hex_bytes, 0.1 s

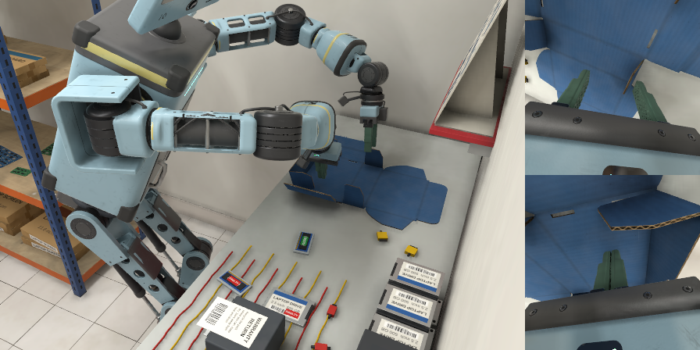R 170 768 1120, 15 95 26, -91 4 40, 0. L 318 715 1191, 2 95 -32, 39 29 88, 66. Base. Camera 806, 0 57 82, 100 1 0

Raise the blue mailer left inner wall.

7B783A7358408067EDA2E8B68B17907EB7E67FC169800800800
